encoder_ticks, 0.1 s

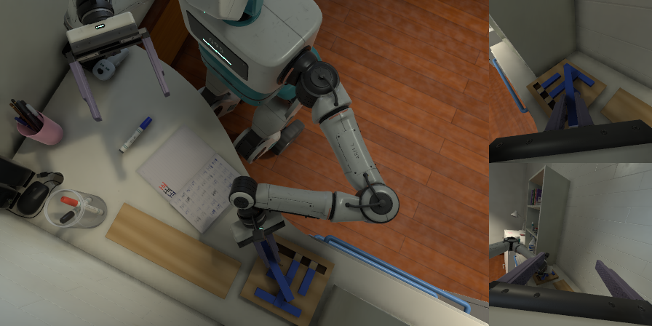R joints 67 21 -18 129 -106 74 16, 396 22 433, 39 91 -9, 92 -39 7, 128. L joints 91 71 -96 126 -131 111 119, 421 462 81, 25 66 -71, 94 -35 0, 21. Torso joints 212. Base. Camera 429 350 1104, -14 -12 -98, -69 72 1
2807,2289,1842,3516,839,2893,2235,128,3086,2852,958,3482,563,3306,3404,21,212,0,0,2048

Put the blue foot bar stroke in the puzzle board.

2807,2289,1843,3516,839,2893,2234,128,3101,2821,940,3440,609,3354,3487,0,212,0,0,2048
